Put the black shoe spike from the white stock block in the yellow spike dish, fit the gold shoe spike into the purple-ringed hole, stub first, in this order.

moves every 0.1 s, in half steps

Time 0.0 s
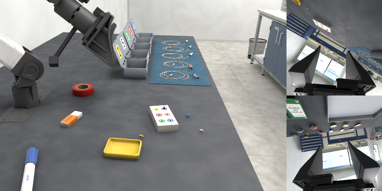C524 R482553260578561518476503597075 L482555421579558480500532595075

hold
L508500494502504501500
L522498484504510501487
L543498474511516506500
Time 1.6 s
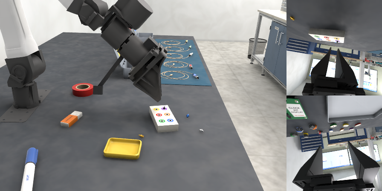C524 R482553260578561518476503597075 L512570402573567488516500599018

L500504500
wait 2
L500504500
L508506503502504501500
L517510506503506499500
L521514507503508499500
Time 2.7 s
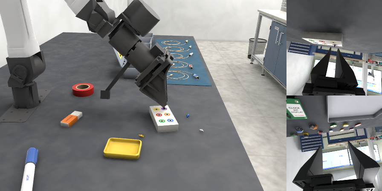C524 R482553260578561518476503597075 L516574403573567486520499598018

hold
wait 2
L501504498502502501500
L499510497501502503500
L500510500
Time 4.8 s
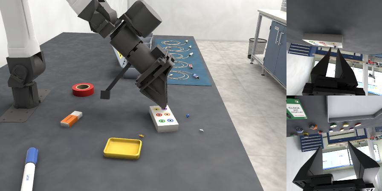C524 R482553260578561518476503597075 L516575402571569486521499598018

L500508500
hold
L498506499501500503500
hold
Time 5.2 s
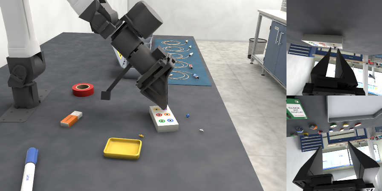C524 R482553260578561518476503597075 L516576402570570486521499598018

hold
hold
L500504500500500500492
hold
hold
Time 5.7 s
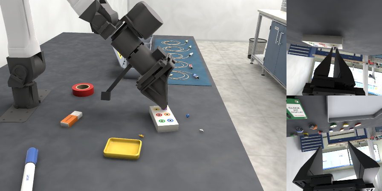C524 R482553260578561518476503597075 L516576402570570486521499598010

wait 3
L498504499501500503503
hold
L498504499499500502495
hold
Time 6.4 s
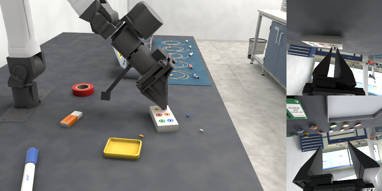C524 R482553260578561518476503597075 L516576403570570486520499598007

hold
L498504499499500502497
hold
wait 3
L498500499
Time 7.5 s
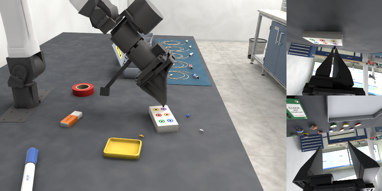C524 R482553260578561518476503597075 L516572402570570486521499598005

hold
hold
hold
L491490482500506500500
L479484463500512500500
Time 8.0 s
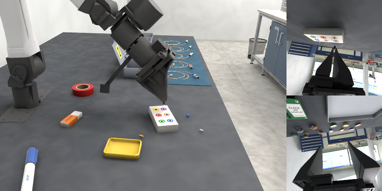C524 R482553260578561518476503597075 L515571401570570485522499598005

L464482439500522500500
L452486423501530503500
L438496409502536505500
L432504401502540505500
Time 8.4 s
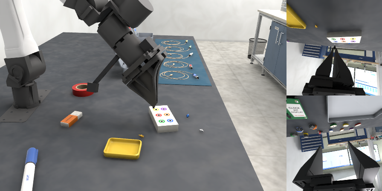C524 R482553260578561518476503597075 L507568387565571473540499592005

L434510403501540503500
L441514412501538503500
L450518428502530501500
L461520442502524501500
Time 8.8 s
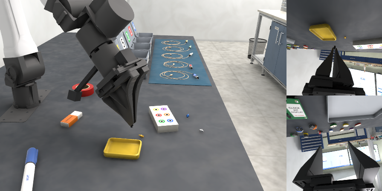C524 R482553260578561518476503597075 L495570369555572458561499579005

L472524459500518500500
L483524475500510500500
L489518488
L495508496502502501500
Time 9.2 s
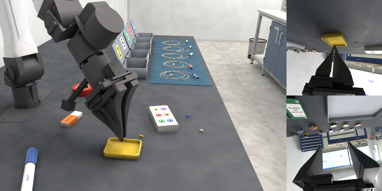C524 R482553260578561518476503597075 L491574363552572454567499574005

hold
L500502500
hold
hold
L504504499
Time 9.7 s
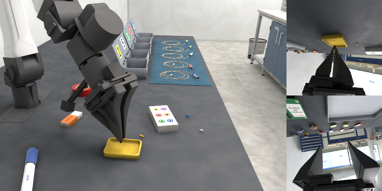C524 R482553260578561518476503597075 L491574363552572454568499574005

L507508498
L506512496498500499500
L505512498
L503514499
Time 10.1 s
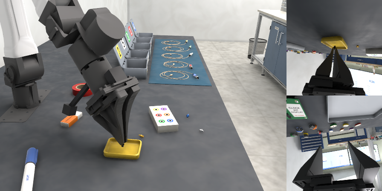C524 R482553260578561518476503597075 L492576363552572454568499574005

L500514500
hold
L499504502500498500512
hold
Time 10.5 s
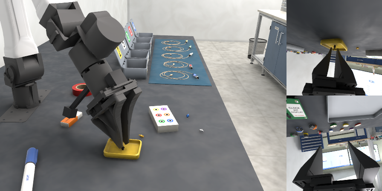C524 R482553260578561518476503597075 L492578363552572454567499574017

hold
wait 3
L502490505502496501500
L507476511502490501500
L516462522500476500500
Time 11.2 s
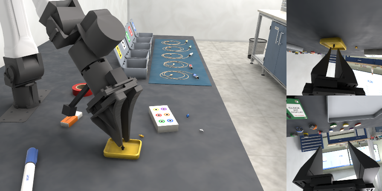C524 R482553260578561518476503597075 L493576364553573456565498576017

L528460537499460497500
L536476548498450495500
L538498551498448495500
L529518544499458497500
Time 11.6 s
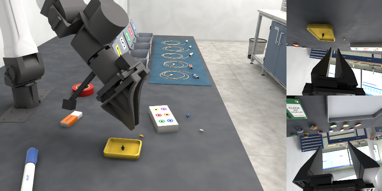C524 R482553260578561518476503597075 L499572372565571473539498592017

L521528532499472497500
L513532519
L507526511500494500500
L502516505
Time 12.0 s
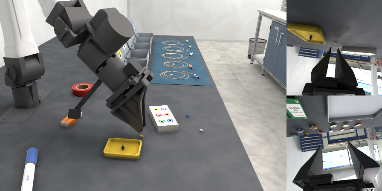C524 R482553260578561518476503597075 L502577377569570481528498596017

hold
hold
hold
L497512501
L496520499
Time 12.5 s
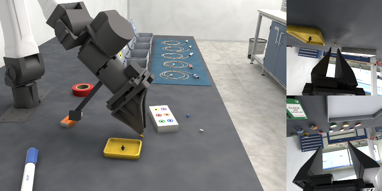C524 R482553260578561518476503597075 L502578376569570481528498596017

L497522501
L498516499
L498510499
hold
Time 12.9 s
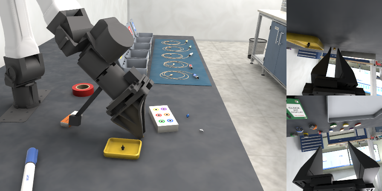C524 R482553260578561518476503597075 L501581376569570482527498596017

hold
L501494503
L505488504501498498500
L504486501
L504490499
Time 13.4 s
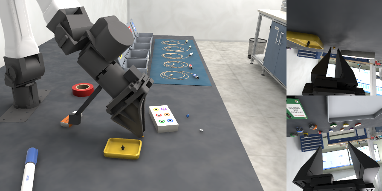C524 R482553260578561518476503597075 L501580377569570483527498596017

hold
hold
L503500499498500499500
L503504497499500502500
L501508498
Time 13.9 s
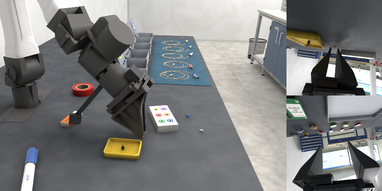C524 R482553260578561518476503597075 L502580376569570482527498596017

L500508500501500503500
L499506502
L499506502501500503500
hold
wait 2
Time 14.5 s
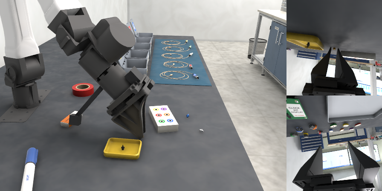C524 R482553260578561518476503597075 L502581377568571483527498596017

L500504500499500502492
hold
hold
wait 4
L499504502502500501503
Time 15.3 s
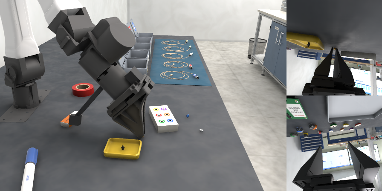C524 R482553260578561518476503597075 L502581377568571482527498596009

L499504502502500501503
L499504502499500502497
L499504502499500502500
L500504500501500503497
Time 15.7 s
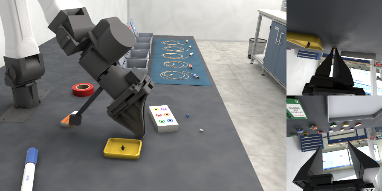C524 R482553260578561518476503597075 L502581377568571482527498596006

hold
hold
L497504503500500500508
hold
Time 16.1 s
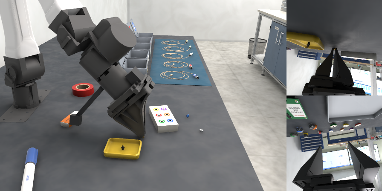C524 R482553260578561518476503597075 L502581376568571482527498596006

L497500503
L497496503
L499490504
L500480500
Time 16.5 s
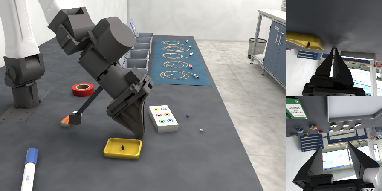C524 R482553260578561518476503597075 L501580377568572483527498596006

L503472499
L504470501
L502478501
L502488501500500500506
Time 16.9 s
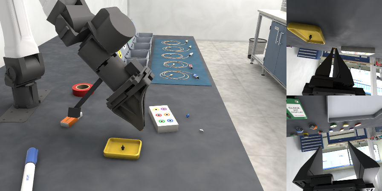C524 R482553260578561518476503597075 L501576377568571482527498596007

hold
hold
hold
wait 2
L506486508501498503500
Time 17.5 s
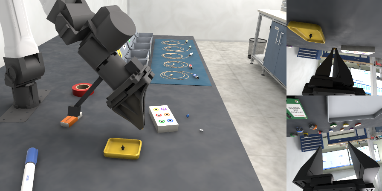C524 R482553260578561518476503597075 L501575377567572483527498596006

L511478517504496508500
L518474529508496520500
L519478536514496532500
L524484546518498546500
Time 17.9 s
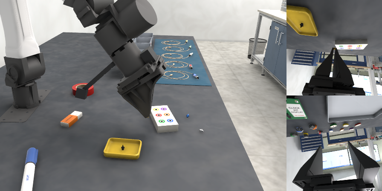C524 R482553260578561518476503597075 L505571383556583490525495597006

L523492550519500557500
L524496555515500562500
L524500555512498565500
L522504552505496559500
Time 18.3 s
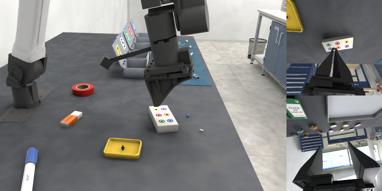C524 R482553260578561518476503597075 L510570393517598499526496596006

L520508547502494551500
L517514544499494540500
L516518539499494529500
L511520529499494516500
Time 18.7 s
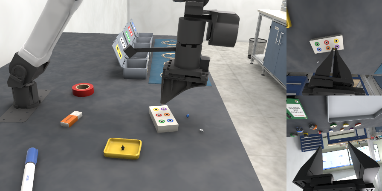C524 R482553260578561518476503597075 L514572401493600499522503597006

L511518518497494508500
L507512511
L503508503
L502504501500500500500
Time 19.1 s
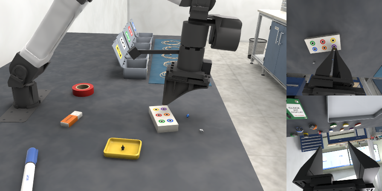C524 R482553260578561518476503597075 L515574403492600498520504598006

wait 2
L500506500
L501510498499500502500
L498512499
L497512501501500504500
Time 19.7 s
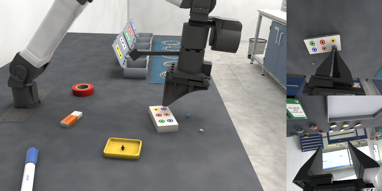C524 R482553260578561518476503597075 L515575403491600498520504598006

L498512499
L499512502
L500510500499500502500
L501512498
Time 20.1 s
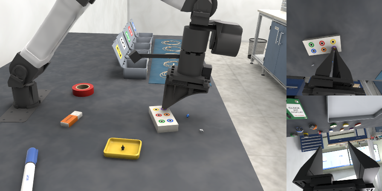C524 R482553260578561518476503597075 L515577403489599498520504598006

hold
hold
hold
L500506500499500502510
L500506500499500502506
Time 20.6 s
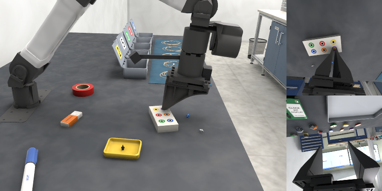C524 R482553260578561518476503597075 L514577403489599498520504598015

hold
L502506501
L502506501500500500504
hold
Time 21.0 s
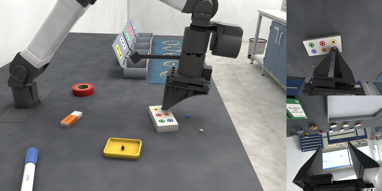C524 R482553260578561518476503597075 L515577403489599498520504598015

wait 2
L500502500
L502496501
L503488503
L502478501
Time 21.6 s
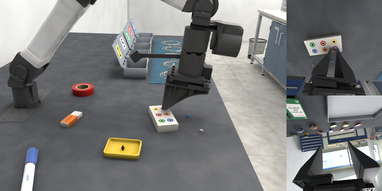C524 R482553260578561518476503597075 L515576403489599498520504598016

L499470502499500497500
L497462501498500493500
L493452502496500480503
L484450503495500465500
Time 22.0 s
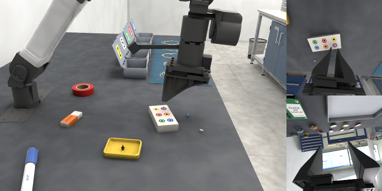C524 R482553260578561518476503597075 L514570403494600497520504598019

L473452504493500451508
L468458506492500444500
L461466508490500442510
L458474507492500442500
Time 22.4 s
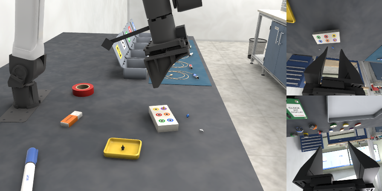C524 R482553260578561518476503597075 L509560404532595492521502598037

L458478507492500449509
L459482507492500455500
L465484505495500465504
L468488506496500473500
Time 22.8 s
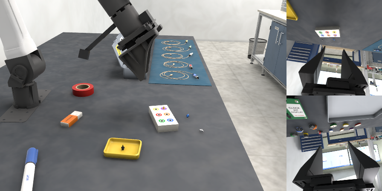C524 R482553260578561518476503597075 L502556405560579488521499598050

L477492505497500484500
L487498502498500493500
L496500501501500498500
hold
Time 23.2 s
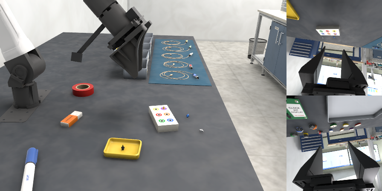C524 R482553260578561518476503597075 L499555405565575487521499598050

hold
hold
hold
hold
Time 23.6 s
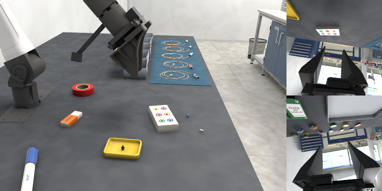C524 R482553260578561518476503597075 L499555406565575487521499598050

hold
hold
hold
hold
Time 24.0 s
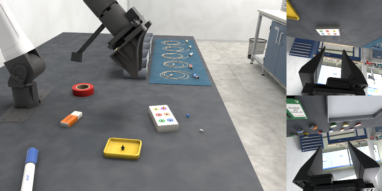C524 R482553260578561518476503597075 L499555406565575487521499598050

done
